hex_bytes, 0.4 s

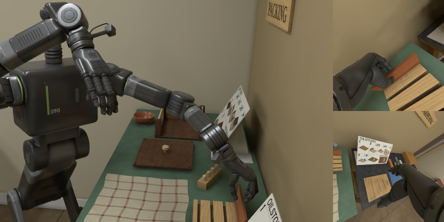R -159 288 903, 0 100 0, 64 0 -76, 96, tips 15 -12 123, 21 106 124, 4 106 125, -13 107 122, -28 104 102. L 268 655 1069, 0 100 0, -97 0 22, 20, tips 15 -29 124, 21 -64 126, 4 -65 126, -13 -65 121, -27 -67 109. Base. Camera 766, 1 32 95, 100 -3 0

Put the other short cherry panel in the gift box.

8008008008008008000008008008008008008008008008008008008008008008007E78008B5800800800C9F800800800800800800800800800800800800800800800800800800
